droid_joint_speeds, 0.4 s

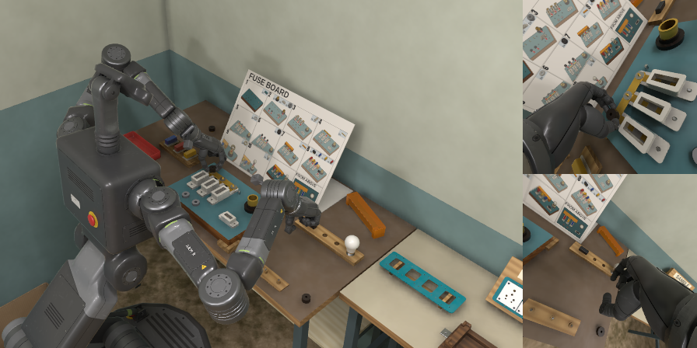R joints 102 104 -80 130 82 -70 28, 358 -416 173, 0 0 -100, 100 0 0, 15, tips 18 25 107, 17 68 108, 6 43 74, -10 40 66, -21 39 60. L joints 118 37 -121 127 55 -51 77, 427 70 74, 0 1 -100, -87 49 1, 18, tips 16 -30 124, 24 -63 125, 6 -63 125, -10 -40 63, -21 -40 58. Torso joints 224. Base. Camera -507 -1193 1272, 53 58 -62, 74 -67 1

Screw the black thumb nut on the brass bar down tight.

[0.01, 0.00, 0.01, 0.00, 0.01, -0.01, 0.00, 0.84, 0.000, 0.000, 0.000, 0.000, 0.000, 0.000, 0.000, 0.000, 0.000, 0.000, 0.000, 0.000, 0.000, 0.000, 0.000, 0.33, -0.05, -0.45, -0.30, 1.25, 0.99, -2.03, 0.97, -0.003, 0.002, 0.001, 0.000, 0.000, 0.000, 0.000, 0.003, -0.001, 0.000, 0.000, -0.007, -0.001, 0.001, -0.007, -0.004, 0.000, 0.000, 0.000]
